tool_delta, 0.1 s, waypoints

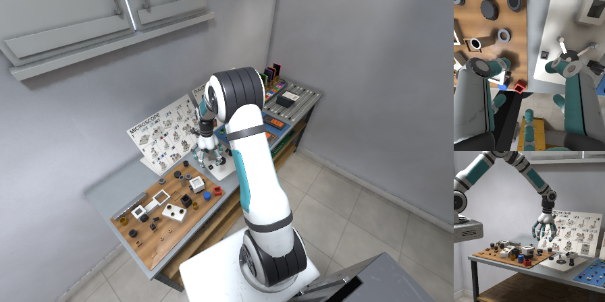R -90 738 598, 0 99 -13, 100 -1 -8, 101, tips 0 -63 147, 53 -17 147, 33 45 147, -34 46 147, -53 -17 147. Base. Camera 904, 0 75 66, 100 0 0

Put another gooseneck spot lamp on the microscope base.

R475483500499501492488t500505500i492503500m495494500r505494500l508503500 B500500500
